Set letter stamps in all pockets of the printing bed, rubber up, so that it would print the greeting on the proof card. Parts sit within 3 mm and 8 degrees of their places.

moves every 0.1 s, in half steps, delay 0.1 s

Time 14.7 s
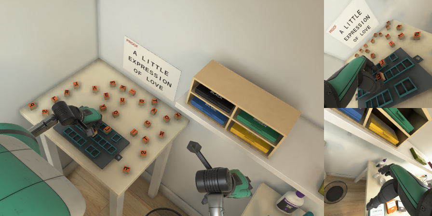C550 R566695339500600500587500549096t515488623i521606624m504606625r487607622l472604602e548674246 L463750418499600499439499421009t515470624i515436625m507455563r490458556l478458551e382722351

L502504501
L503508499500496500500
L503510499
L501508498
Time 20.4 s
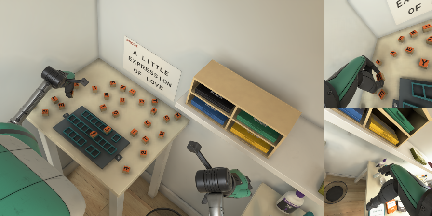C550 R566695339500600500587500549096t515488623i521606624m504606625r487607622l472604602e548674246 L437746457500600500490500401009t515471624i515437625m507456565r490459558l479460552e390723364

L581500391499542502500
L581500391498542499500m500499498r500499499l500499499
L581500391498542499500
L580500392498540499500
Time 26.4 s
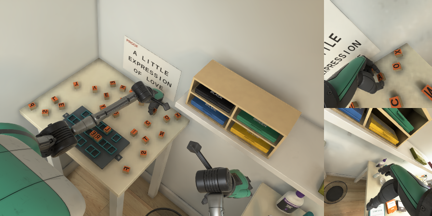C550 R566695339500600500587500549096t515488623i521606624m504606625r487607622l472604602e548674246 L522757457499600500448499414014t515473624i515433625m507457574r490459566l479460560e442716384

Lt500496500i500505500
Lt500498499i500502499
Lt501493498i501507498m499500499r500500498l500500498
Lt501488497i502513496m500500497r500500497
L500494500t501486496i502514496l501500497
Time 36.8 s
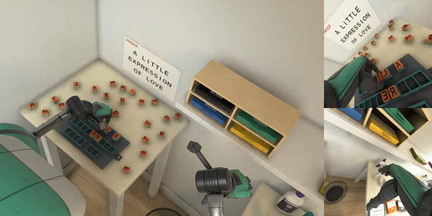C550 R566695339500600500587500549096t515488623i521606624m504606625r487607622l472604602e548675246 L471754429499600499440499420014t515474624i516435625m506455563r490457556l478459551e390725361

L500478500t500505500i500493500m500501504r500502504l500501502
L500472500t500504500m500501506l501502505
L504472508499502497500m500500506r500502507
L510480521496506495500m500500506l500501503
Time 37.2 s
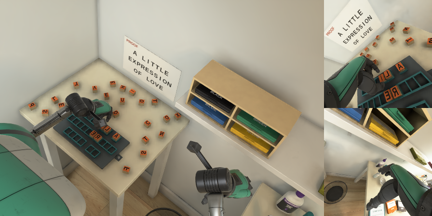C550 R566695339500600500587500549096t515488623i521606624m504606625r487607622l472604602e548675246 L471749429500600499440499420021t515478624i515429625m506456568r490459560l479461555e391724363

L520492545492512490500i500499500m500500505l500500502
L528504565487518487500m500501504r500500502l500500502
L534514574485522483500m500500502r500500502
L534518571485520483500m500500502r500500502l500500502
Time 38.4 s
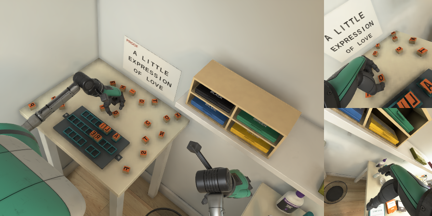C550 R566695339500600500587500549096t515488623i521606624m504606625r487607622l472604602e548675246 L481754449513598484425499433021t515478624i516428625m506457574r490459566l479461560e402720378

L500518500t500496500i500504500
L500516500t500497500i500504500
L500512500t500497500i500504500
L500508500t500497500i500504500
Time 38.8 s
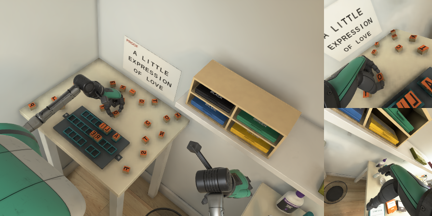C550 R566695339500600500587500549096t515488623i521606624m504606625r487607622l472604602e548675246 L481757449513598484425499433014t515474624i516433625m506457574r490459566l479461560e402721378

Lt500497500i500505500
Lt500497500i500505500
Lt500499500i500503499
L498498499t500493498i501507497m500500498r500500498l500500498
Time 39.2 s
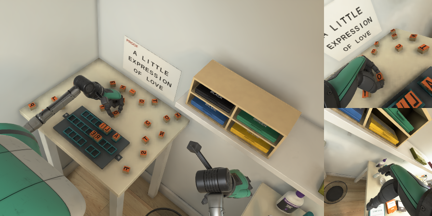C550 R566695339500600500587500549096t515488623i521606624m504606625r487607622l472604602e548675246 L481758449513598484425499433011t515472624i516436626m506457574r490459566l479461560e402721378

L498494499t501487497i502512496m500500497r500500497
L500486500t501486496m500500497l501500497
L500476500t501486496i501512496m500500497r500500497
L497466501i501513496m500500497r500500497l501499497
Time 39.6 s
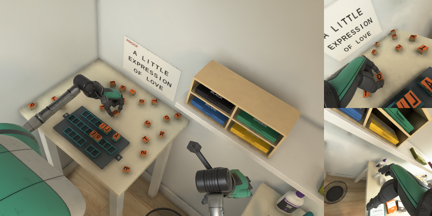C550 R566695339500600500587500549096t515488623i521606624m504606625r487607622l472604602e548675246 L481756449513598484425499433009t515471624i516437625m506457571r490459563l479461557e402721378

L486464495500498500500m500500497
L472466488500496500500m500500497r500500497l500500498
L446470476500492500500m500500497l500500498
L420474465500490500500m500500497r500500497l500500498
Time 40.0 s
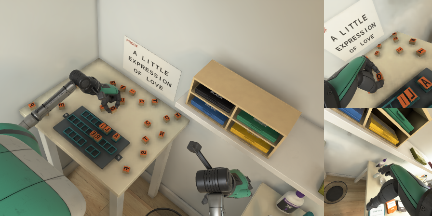C550 R566695339500600500587500549096t515488623i521606624m504606625r487607622l472604602e548675246 L475748447514598485428500431009t515471624i515437625m507456567r490460560l479460554e397720376

L397484457499486502500
L386496451497484501500m500500497r500499498l500499498
L389504454497484501500
L403510458499486502500
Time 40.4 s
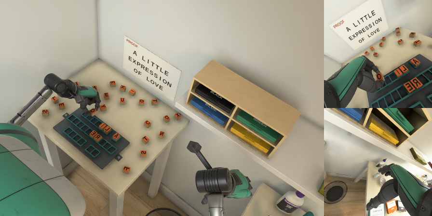C550 R566695339500600500587500549096t515488623i521606624m504606625r487607622l472604602e548675246 L456746439515598486434500425009t515471624i515437625m507456564r490459558l479459552e387721364

L431518470499490502500m500499499r499499499l500499499
L456526482500494500500
L480520494
Lr500499499
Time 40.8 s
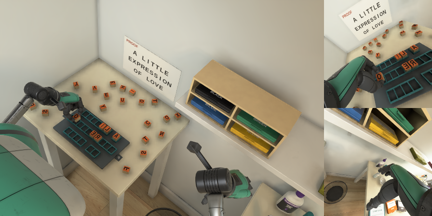C550 R566695339500600500587500549096t515488623i521606624m504606625r487607622l472604602e548675246 L443750433516598488440500420009t515471624i515437625m507455563r490458557l478458551e380722350

L500502500499500502500
hold
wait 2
L500502500
L500506500
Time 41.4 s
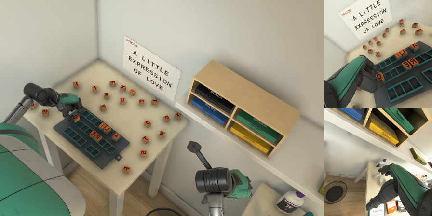C550 R566695339500600500587500549096t515488623i521606624m504606625r487607622l472604602e548675246 L443751433516598487440499420009t515471624i515437625m507455563r490457556l478458551e380722349

L500510500500498500500
L500510500
L500510500
L500508500
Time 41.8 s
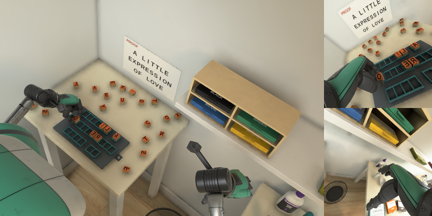C550 R566695339500600500587500549096t515488623i521606624m504606625r487607622l472604602e548675246 L443753433516598487440499420009t515471624i515437625m507455563r490457556l478458551e381722349

L500508500
L500508500
L500506500
hold
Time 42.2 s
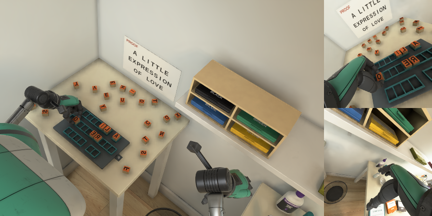C550 R566695339500600500587500549096t515488623i521606624m504606625r487607622l472604602e548675246 L443754433516598487440499420009t515471624i515437625m507455563r490457556l478458551e381722348

hold
L500502500t500493498i501507498
L500504500t500501500i500501500
Li500499500
L500502500t500501500i500498500
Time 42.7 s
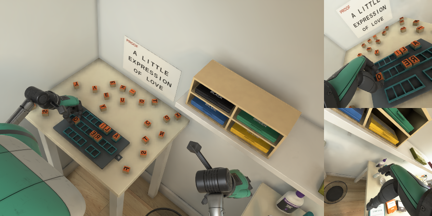C550 R566694339500600500587500549096t515488623i521606624m504606625r487607622l472604602e548675246 L443755433516598488440499420011t515473624i515437625m507455563r490457556l478458551e381722348

L500494500t500501500i500498500
L500486500t500502500i500497500
L500478500t500506500i500493500m500501504r500500503l500501503
L498472499t500505500m500502507r500501504
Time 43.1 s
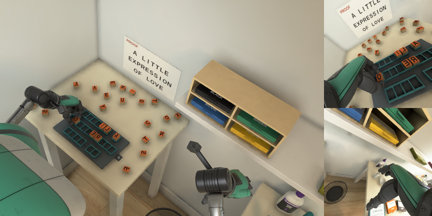C550 R566695339500600500587500549096t515488623i521606624m504606625r487607622l472604602e548675246 L443753433516598487440499420014t515474624i515434625m507455563r490457556l478458551e381722349

L489472502502502504500m500502507r500502507l501502506
L474478506506504509500m500500506l500501503
L452486514512508518500m500499505r500500504
L431492521519510525500r500500502l500500502
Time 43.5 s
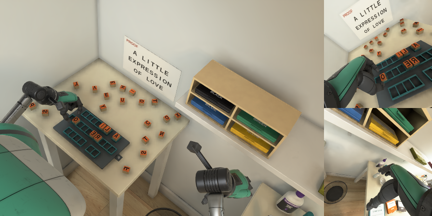C550 R566695339500600500587500549096t515488623i521606624m504606625r487607622l472604602e548675246 L440749434513599489439499421020t515478624i515428625m507457570r490459562l478460556e379721350

L410498526526512532500r500500502
L397502527531514536500
L392504528534516535500r500500502l500500502
L392508528534514535500
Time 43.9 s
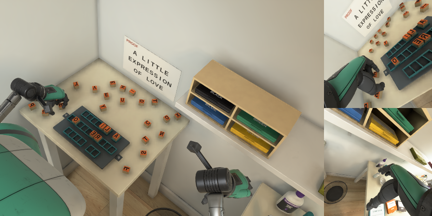C550 R566695339500600500587500549096t515488623i521606624m504606625r487607622l472604602e548675246 L420748441489599509432499427021t515479624i515428625m507456574r490459565l478460558e370714345

L400516526532512531500
L415522522530512527500l501501501
L438524516521508519500
L462520510513506513500
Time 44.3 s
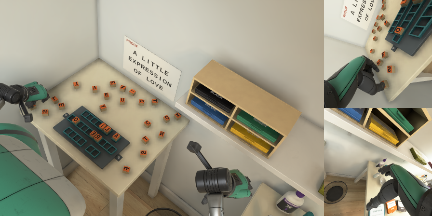C550 R566695339500600500587500549096t515488623i521606624m504606625r487607622l472604602e548675246 L399751447471590532425499433021t515479624i515428625m507456574r490459566l478461560e367711337

L482514505506502506500
hold
hold
hold
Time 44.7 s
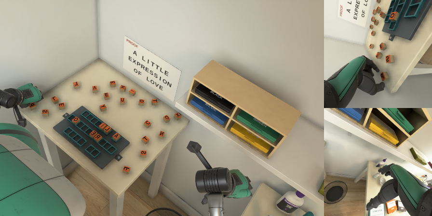C550 R566695339500600500587500549096t515488623i521606624m504606625r487607622l472604602e548675246 L396753448468588536425499434021t515479624i515428625m507456574r490459566l479461560e367711337

hold
L500506500t500498500i500502500
L500512500t500496500i500504500
L500518500
L500516500t500497500i500504500
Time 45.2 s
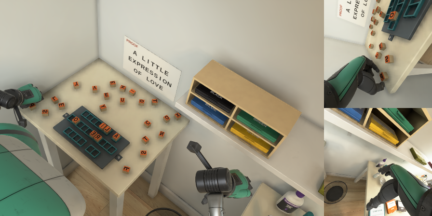C550 R566695339500600500587500549096t515488623i521606624m504606625r487607622l472604602e548675246 L396755448468588536425499434019t515477624i515429625m507456574r490459566l479461560e367711337

L500512500t500497500i500504500
L500508500t500497500i500504500
Lt500497500i500504500
Lt500497500i500504500
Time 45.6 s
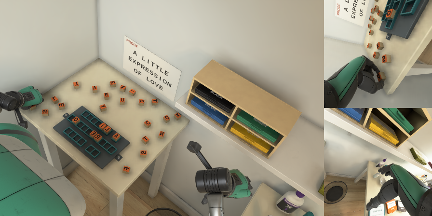C550 R566695339500600500587500549096t515488623i521606624m504606625r487607622l472604602e548675246 L396757448468588536425499434013t515473624i515434625m507456574r490459566l479461560e368712336

Lt500499500i500499500
Lt500496499i500504499r500500499l500500499
L500494500t501491498i502510497m500500497r500500497l500500498
L500486500t501487497i502514496l501500497
L500474500m500500497r500500497
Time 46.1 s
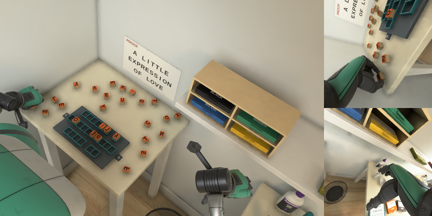C550 R566695339500600500587500549096t515488623i521606624m504606625r487607622l472604602e548675246 L396757448468588536425499434010t515471624i516437625m507456572r490459565l479461558e367711337

L501468498t501486496i502513496m500500497r500500497l501499497
L512464493m500500497r500500497
L529466486500498500500m500500497r500500497l500500498
L557468473500496500500m500500497r500500497l500500498
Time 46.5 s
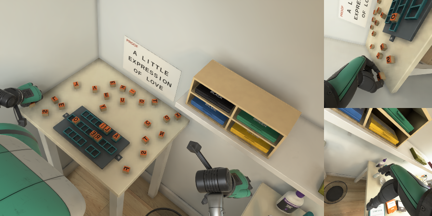C550 R566694339500600500587500549096t515488623i521606624m504606625r487607622l472604602e548675246 L398751447468588536425499434009t515470624i516437625m507456569r490459561l479460555e367711336

L582474461500494500500
L606486451500492500500m500500497r500499497l500499498
L619494445500490500500e531530501
L625498440500490500500e532530510
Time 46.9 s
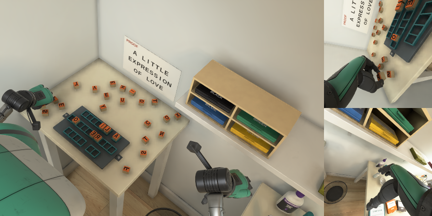C550 R566694339500600500587500549096t515488623i521606624m504606625r487607622l472604602e548675246 L412747440466588534427499431009t515470624i516437625m507456566r490459559l479460553e371715335

L625500440500490500500m500499498r499499498l500499499
L624500442500490500500
L624498442500490500500
L624498442500492500500
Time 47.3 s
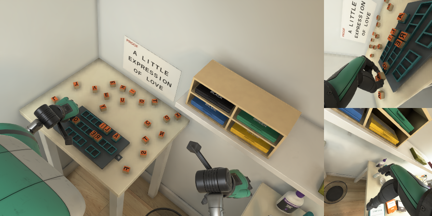C550 R566695339500600500587500549096t515488623i521606624m504606625r487607622l472604602e548675246 L441746426463587532433499426009t515470624i516437625m507455563r490458556l478459552e384725339

L622500440500492500500e580538532
L614504446500492500500e574530538
L596508454498492499500e562520540
L568508467e545512530
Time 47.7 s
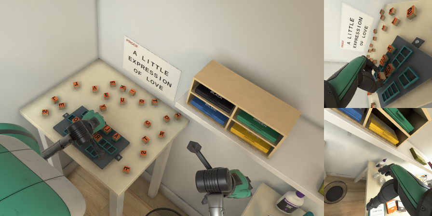C550 R566695339500600500587500549096t515488623i521606624m504606625r487607622l472604602e548675246 L465747414461587530438500421009t515470624i516437625m507455563r490458556l478459551e399732346

L542506480500498500500
L518502491
L507500497
hold
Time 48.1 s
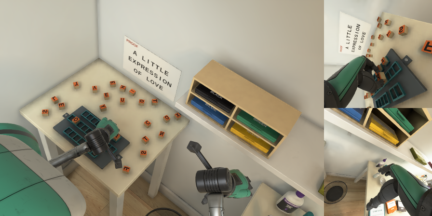C550 R566695339500600500587500549096t515488623i521606624m504606625r487607622l472604602e548675246 L473748410460587529440499420009t515470624i516437625m507455563r490458556l478459551e403733348

L500500500498500499500
Lt502487496i501513496r500499499l500499499
hold
L499504502500494500500
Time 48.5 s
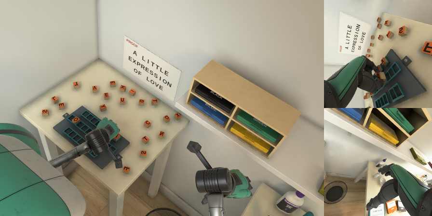C550 R566695339500600500587500549096t515488623i521606624m504606625r487607622l472604602e548675246 L473748410461587529440499420009t515470624i516437625m507455563r490458556l478458551e403733348

L499508502500490500500
L499512502
L500510500
L500510500
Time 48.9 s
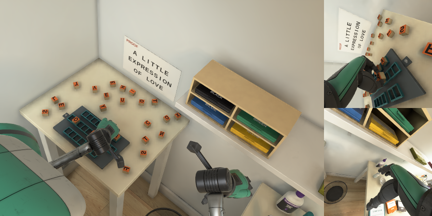C550 R566695339500600500587500549096t515488623i521606624m504606625r487607622l472604602e548675246 L473749410460587527443499418009t516470624i515437625m507455563r490457555l478458551e405733347

L500510500
L500512500
L500510500
L500510500
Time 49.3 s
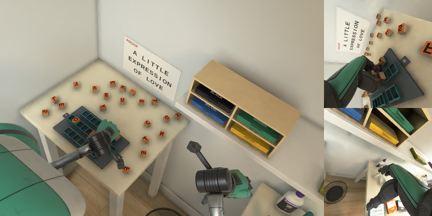C550 R566695339500600500587500549096t515488623i521606624m504606625r487607622l472604602e548675246 L473752411459587527443499418009t516470624i515437625m507455563r490457555l478458551e404733346

L500510500
L500510500
L500510500
hold
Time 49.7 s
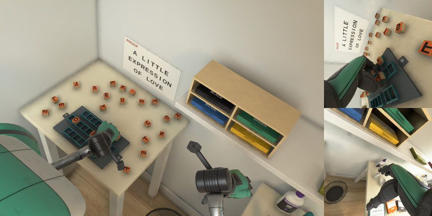C550 R566695339500600500587500549096t515488623i521606624m504606625r487607622l472604602e548675246 L473754411459587527443499418009t516470624i515437625m507455563r490457555l478458551e404733346

L500502500
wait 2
L500500500t500493498i501507498
Lt500501500i500501500
Li500499500
Lt500501500i500498500
L500494500t500502500i500498500
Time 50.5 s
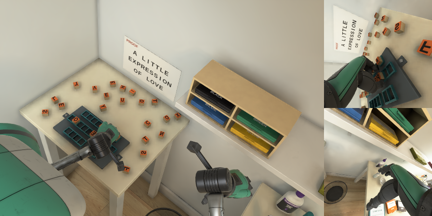C550 R566695339500600500587500549096t515488623i521606624m504606625r487607622l472604602e548675246 L473755411459587527443499418012t515472624i515435625m507455563r490457555l478458551e403733346

L500488500t500503500i500497500
L500478500t500506500i500494500m500501504r500501504l501502503
L500472500500498500500m500502507l500501503
L509472504498498499500m499502508r500502507l501502506
